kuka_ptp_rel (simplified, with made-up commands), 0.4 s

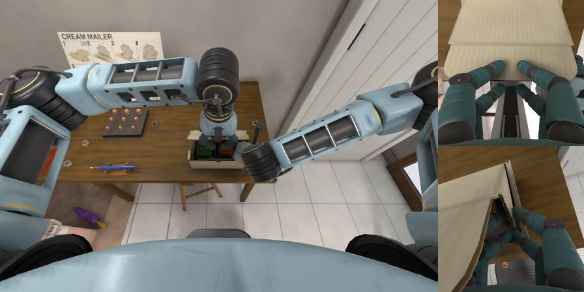R joints 100 31 -123 135 -140 78 42, 402 -88 94, 58 0 -81, -21 -97 -15, 0, tips 19 -6 130, 19 7 130, -19 5 130, -19 -4 130. L joints 88 20 -82 114 -97 98 3, 379 2 199, 14 1 -99, 0 -100 0, 14, tips 19 15 131, 19 -15 131, -19 -15 131, -19 15 131. Torso joints 675. Base. Head 0 58. Camera 122 0 581, 53 0 -85, 0 -100 0

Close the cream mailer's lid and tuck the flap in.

R: GRIP(0.4)
R: SET_thumb({thumb_x -0.3, thumb_y -7.6, thumb_z 4.1})
R: SET_index({index_x 1.0, index_y 13.3, index_z 10.9})
R: SET_middle({middle_x 0.0, middle_y 13.0, middle_z 10.1})
R: SET_ring({ring_x 0.0, ring_y -13.1, ring_z 11.0})
L: GRIP(13.6)
